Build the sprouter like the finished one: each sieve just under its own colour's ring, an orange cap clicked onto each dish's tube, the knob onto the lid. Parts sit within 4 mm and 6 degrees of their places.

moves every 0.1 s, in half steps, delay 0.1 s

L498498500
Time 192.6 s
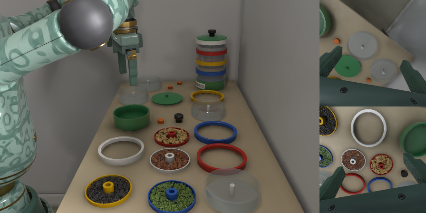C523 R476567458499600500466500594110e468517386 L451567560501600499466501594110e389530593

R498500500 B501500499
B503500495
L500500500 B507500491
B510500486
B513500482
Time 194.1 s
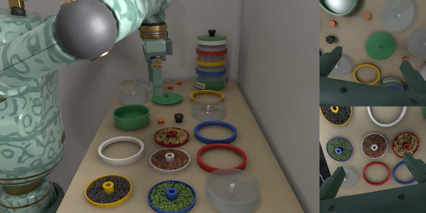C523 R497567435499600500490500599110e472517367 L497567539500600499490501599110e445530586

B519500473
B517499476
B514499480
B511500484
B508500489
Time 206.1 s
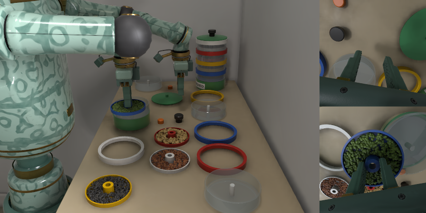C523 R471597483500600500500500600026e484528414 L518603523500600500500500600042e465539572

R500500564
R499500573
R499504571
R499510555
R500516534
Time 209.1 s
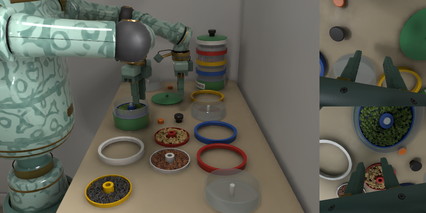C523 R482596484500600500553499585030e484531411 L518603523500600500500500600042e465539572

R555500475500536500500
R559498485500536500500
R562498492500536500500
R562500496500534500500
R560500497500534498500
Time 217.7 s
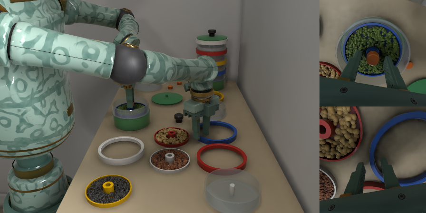C523 R529623466500600500579500561030e480545418 L472605503500600500500500600042e463541574

R498506500
hold
R500500500500500500477
hold
hold
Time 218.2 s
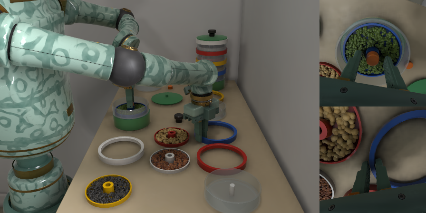C523 R529624466500600500579500561009e480546418 L472605503500600500500500600042e463541574

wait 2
R500498500500500500497 L500494500
L500484500500498500500
L500468500500492500500
L500454500500486498500
L501444506500476500500
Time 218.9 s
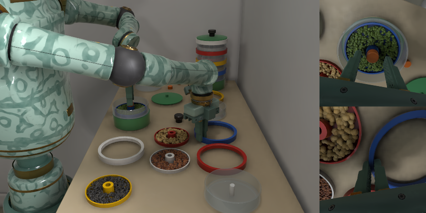C523 R529624466500600500579500561008e479546418 L472602503500600500497500600042e463539574

L504440516500470500500
L510452535500466500500
L514468549500464500500
L517492558500464500500
L520512560502466500500
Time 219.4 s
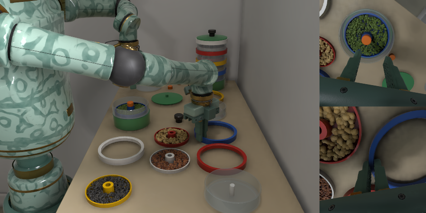C523 R529624466500600500579500561008e479546418 L474589511500600499467501594042e457528583

L518526560502466500500
L517534556500464500500
L515542553500464500500
L512548545500466500500
L508554535502466500500
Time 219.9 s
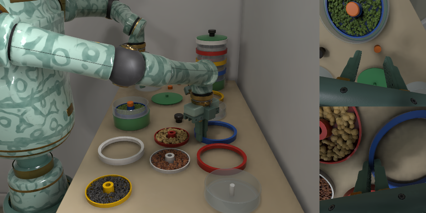C523 R529624466500600500579500561008e479546418 L479598526500600500438500579042e446531590

L507556525502466500500
L504548514500472500500
L501536506500480498500
L498520502500490498500
hold
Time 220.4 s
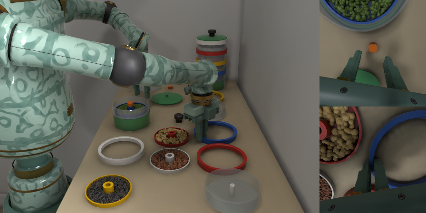C523 R529624466500600500579500561008e479546418 L481610531500600500421500561042e444535591

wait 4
L500498498
hold
hold
L498498500
hold
L498500500
L498512500
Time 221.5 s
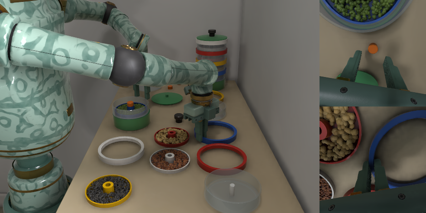C523 R529624466500600500579500561008e479546418 L480610531500600500420500561042e444535591

L498526500
L498540500
L496546500
L498542500
R498496500 L498532500500500500460
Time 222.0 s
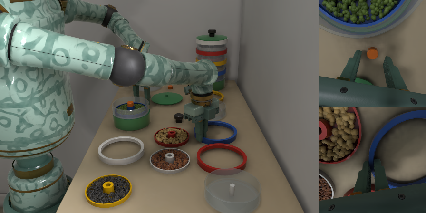C523 R529624466500600500579500561008e479546418 L480618531500600500420500561042e445539590

R498482500500498500500 L498516500500500500460
R494464501500492500500 L500504500500500498472
R479440507500482500500
R459424513500474500500 L500502500500500500500
R436426522498470500500e513460456
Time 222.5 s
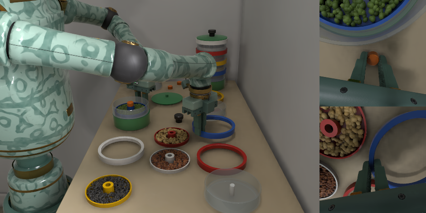C523 R526614468500600500573500568008e483539411 L480622532500600500420500561022e445541589

R419438528498468500500 L500500500
R407450532500468502500 L500488500500504500500
R401456532500468502500 L498474502500510500500
R399460535500466502500 L497464508500520500500
R397464535498466502500 L492458517500530500500
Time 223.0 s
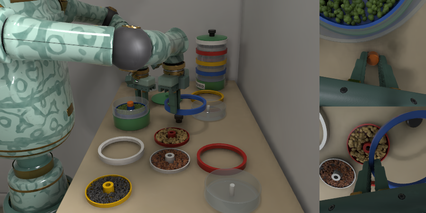C523 R507600474501600500553499585008e484532406 L480620532500600500423500563022e444540589

R396474537498466502500e500490520 L491458523500534500500
R396486537500468500500 L491460527500534500500
R397502535500468500500 L489462526500536502500
R405514532500470502500 L487460526500536500500
R427518525500476502500 L488462530500534500500
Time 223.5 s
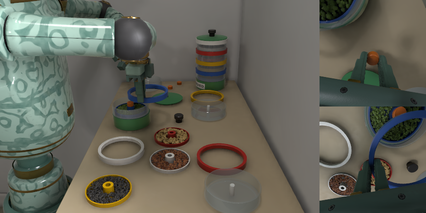C523 R480595483501600500525500597008e484529412 L478609538500600500445501584022e438534594

R454514516500484500500 L490464530500534500500
R479506507 L490464530502536502500
R492502501500498502500 L487464528502534502500
L489468524500530500500
R500498500 L492476519500524500500
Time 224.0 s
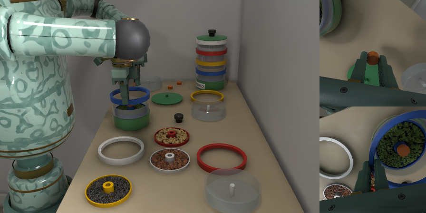C523 R468598487500600500512500599008e483531417 L474598546500600500478500598022e426528599

L495486511500514500500
hold
L500498500
hold
hold
R498504500
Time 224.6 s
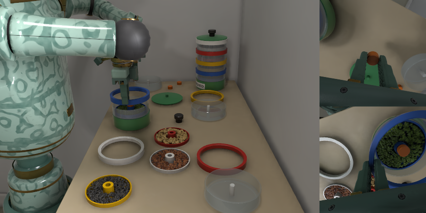C523 R468598487500600500512500599008e483531417 L474596548500600500487500599022e424527600

R498508500
R496514500
R496516499
R498516498
R500516500
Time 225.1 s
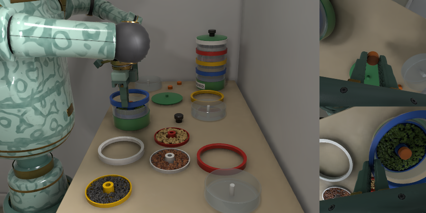C523 R468601487500600500512500599008e483533417 L474596548500600500487500599022e424527600

R500514500
R500510500
R500506500
R500502500500500500528
hold
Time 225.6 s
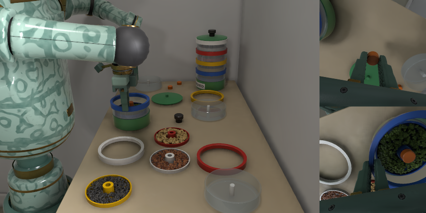C523 R468604487500600500512500599013e483535417 L474596548500600500487500599022e425527600

R498500498
hold
R500498500
R500492500
R500484498e500498496
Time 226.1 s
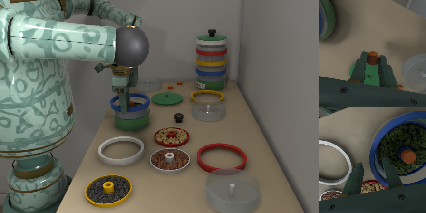C523 R468604487500600500512500599036e483534417 L474596548500600500487500599022e425527600

R507470489500502500500
R517460478500504500500
R536468451500506500500
R553482427500506500500
R562498416500506500500
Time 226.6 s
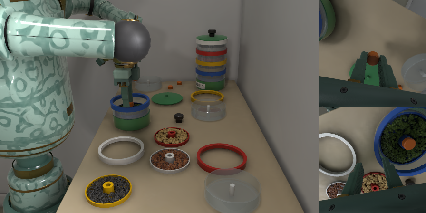C523 R472597482500600500515500599036e484530411 L474596548501600500487501599022e425526600

R564508414500508500500
R564512416500508500500
R564512416500508500500e488504421
R566512413498508500500e485506425
R566512413498506500500e484500433
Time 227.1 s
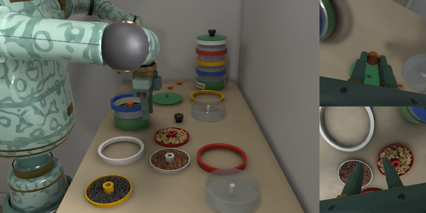C523 R491599457500600501522500597036e482529384 L474596548501600500486501599022e424526600

R564512416500506498500
R564512416500508498500
R564512414500508500500
R564510414500508500500
R564510416500506500500
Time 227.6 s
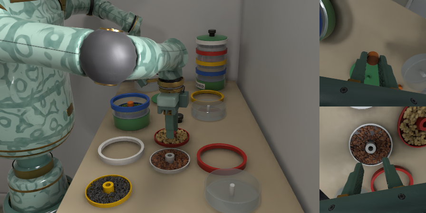C523 R507602436500600500528500596036e478529372 L474596548501600500487500599022e424527600

R564512416498506498500
R564512416498508498500
R564512416500508500500
R562512418500508500500
R559510422500506498500
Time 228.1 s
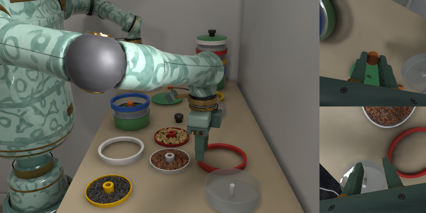C523 R527606411499600500535500594036e475529365 L474596548501600500487500599022e425527600

R545506442500504498500
R528504462500504498500
R512502484
R503500496
hold
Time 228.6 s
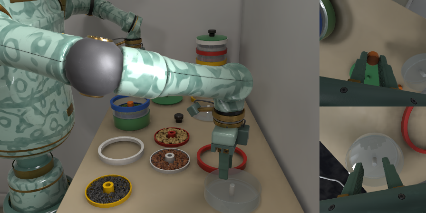C523 R535608400500600501538499592036e475530365 L474596548500600500487500599022e425527600

hold
hold
R508512497
R515528494
R519544494
R519552494
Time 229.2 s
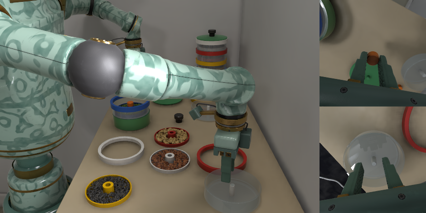C523 R538612399500600500538500592036e476534369 L474596548501600500487500599022e425527600

R511548495
R504536498
R500520500
hold
hold
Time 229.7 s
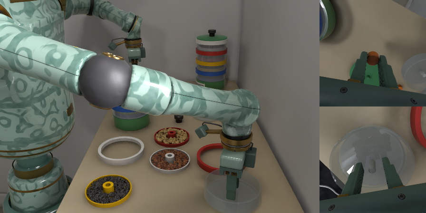C523 R540622398500600500538500592036e477539373 L474596548500600500487500599022e425527600

R500498500498500500473
hold
R498500500500500500500
hold
R498496498500500500497
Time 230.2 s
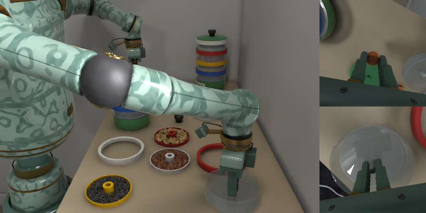C523 R540622398500600500538500592011e477539373 L474596548500600500487500599022e425527600

R498484500
R495466507500498500500
R477450525500494500500
R458442548500490500500
R440448566500490500500
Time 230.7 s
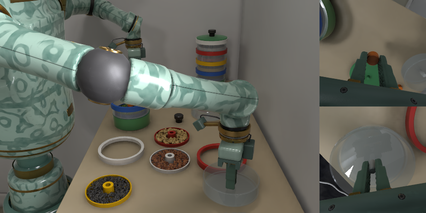C523 R536614402500600500535500594011e476533368 L474596548500600500487500599022e425527600

R433462577500490500500
R429470581500488502500
R427474581500488502500e502492504
R427474581500488502500
R427476581502490502500
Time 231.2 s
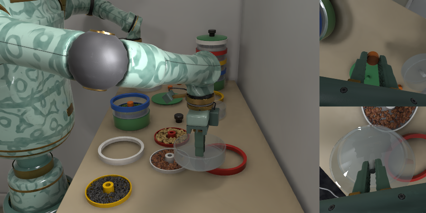C523 R518605422501600499525501597011e476528367 L474596548500600500487500599022e425527600

R429474581500490500500
R427474581500488500500
R427474582500488502500
R429476579500488502500
R429478581500488502500
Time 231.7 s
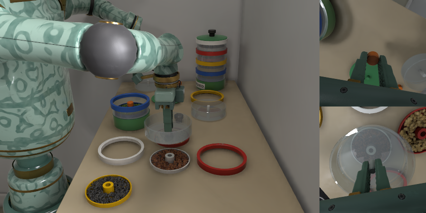C523 R501598442501600499516500599011e480526374 L474596548500600500487500599022e425527600

R427478581500490500500
R427480581500490500500
R427486581502488500500
R431492579502488502500e509512575
R435496575500490502500e505514576
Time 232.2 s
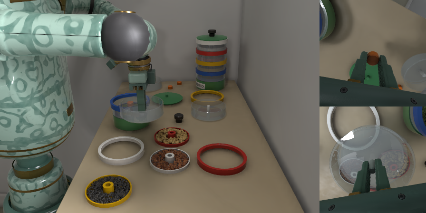C523 R482593464501600499506500600011e484524392 L474596548500600500487500599022e425527600

R449498557500492500500
R466500536
R484500516
hold
hold
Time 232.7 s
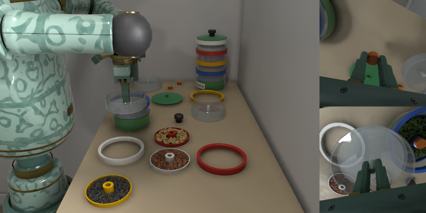C523 R470593477501600500500500600011e485526406 L474596548501600500487500599022e425527600

hold
R499498512
R500498530500498500500
R499500559
R500500583
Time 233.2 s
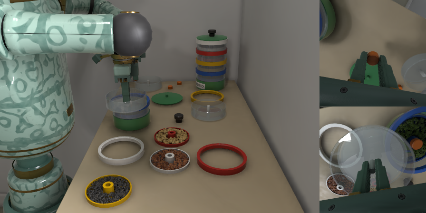C523 R471593481500600500499500600011e484526413 L474596548500600500486500599022e425527600

R499500593
R501502589e476510586
R500510568
R499518544
R500522520
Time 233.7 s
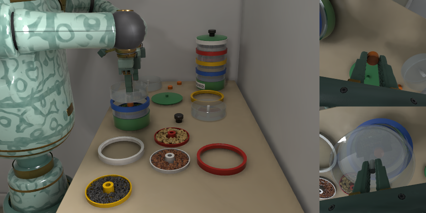C523 R471595502500600499499501600011e479529432 L474596548501600500487500599022e425526600

R501520506
R502516500
R502512500
R502506500
R500504500500500500537
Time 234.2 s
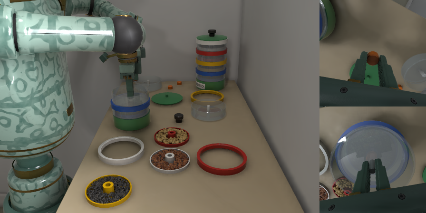C523 R471599504500600500499500600011e478531433 L474596548501600500487500599022e425526600

R500502498
hold
hold
R500498500
R500492500
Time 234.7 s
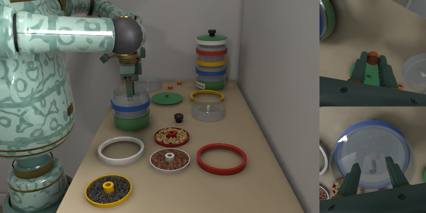C523 R471600504500600500499500600048e478531433 L474596548500600500486500599022e425526600

R500484500
R498466498500504500500
R498448496500510500500
R496428482500518500500
R493422463500524500500e516462464
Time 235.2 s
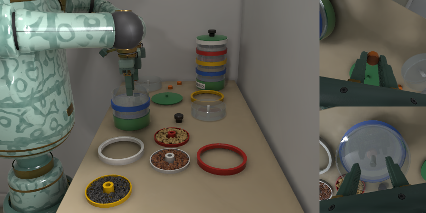C523 R471593504500600500503500600048e479527432 L474596548500600500487500599022e425526600

R492446434500528500500e522480433
R491482410500530500500e523500412
R489512399500530500500e519516407
R487528397500530502500e512528404
R487534397498530502500e506530401
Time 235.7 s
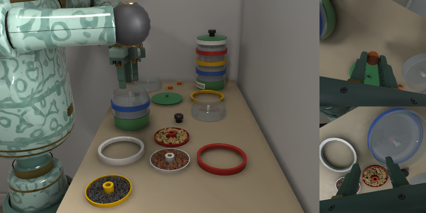C523 R469583486501600500528499596048e484523414 L474596548500600500487501599022e424527600

R487536397498528500500e498530403
R488536399498528500500
R488536399498530502500
R488536399500530500500
R488536399500530500500
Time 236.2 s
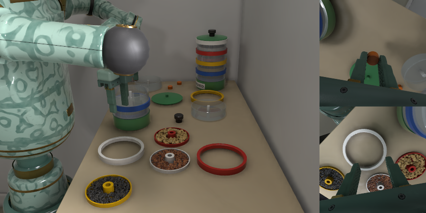C523 R467592459500600500552500585048e483531388 L474596548501600500487501599022e424527600

R488534399498530500500
R488534401498528500500e449520397
R488534401500528500500e437518399
R488534401500528502500e427512400
R488532403498528502500
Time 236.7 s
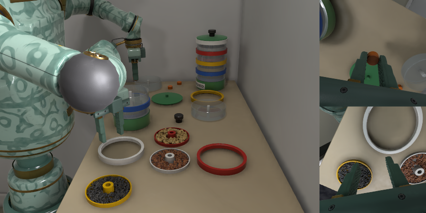C523 R463603429500600501575499566048e466537354 L474596548500600500487501599022e424527600

R489530411498526500500
R492522433498520498500
R495514456500514500500
R498506480
R499502494 L500500500
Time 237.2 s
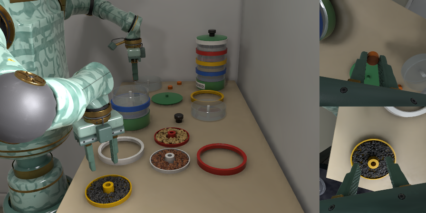C523 R461609411500600500586500551048e452537340 L474596548501600500486500599022e424527600

hold
hold
R505510491
R510524485
R510540483
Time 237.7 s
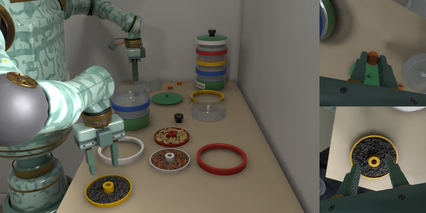C523 R462611409500600500586500551048e450537340 L474596548501600500487500599022e425527600

R510548483
R507544489
R501532496
R498518500
hold
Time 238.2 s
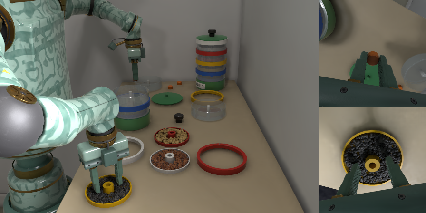C523 R464621407499600500586500551048e449541340 L474596548500600500487500599022e425527600

hold
R500498500500500500474
hold
hold
hold
